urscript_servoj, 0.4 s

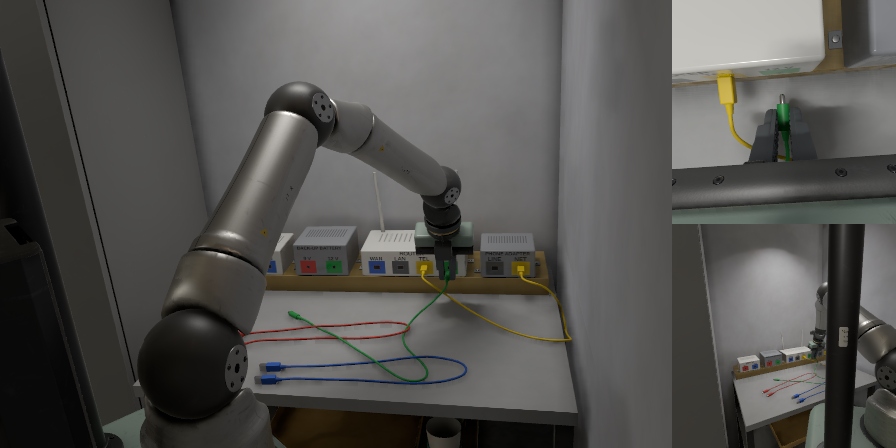R joints -33 53 -24 79 43 38 -50, 685 251 72, 27 22 -94, 64 -77 0, 11. Torso joints 515. Base. Camera -162 -590 621, 54 77 -34, 80 -60 -10
servoj([-0.5831, 0.9169, -0.4130, 1.3798, 0.7480, 0.6639, -0.8641])
rq_move(231)
set_torso([0.515])
set_base([0.000, 0.000, 0.0000])

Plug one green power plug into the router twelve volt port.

servoj([-0.5873, 0.9285, -0.4190, 1.3566, 0.7411, 0.6756, -0.8493])
rq_move(255)
set_base([0.000, 0.000, 0.0001])
